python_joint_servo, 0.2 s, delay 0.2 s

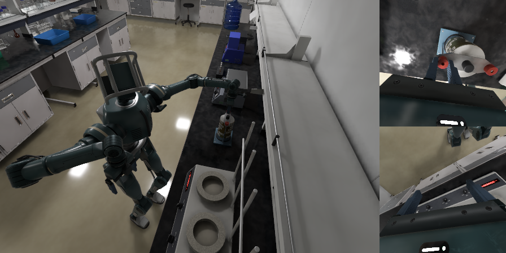R joints 6 114 27 126 -51 100 -135, 273 -314 343, 0 0 -100, 0 100 0, 110. L joints 86 71 -72 77 86 -104 -162, 461 509 212, 0 0 -100, 23 -97 0, 23. Torso joints 427. Base. Camera 690 -592 1070, -31 66 -69, 89 46 4
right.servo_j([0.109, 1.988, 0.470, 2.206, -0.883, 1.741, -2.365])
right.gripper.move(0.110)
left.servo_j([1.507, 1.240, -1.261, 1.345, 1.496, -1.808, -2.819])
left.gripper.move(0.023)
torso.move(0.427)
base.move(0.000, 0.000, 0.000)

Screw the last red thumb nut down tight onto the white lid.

right.servo_j([0.106, 1.989, 0.469, 2.205, -0.884, 1.739, -2.366])
left.servo_j([1.507, 1.235, -1.258, 1.344, 1.486, -1.809, -2.929])
left.gripper.move(0.000)
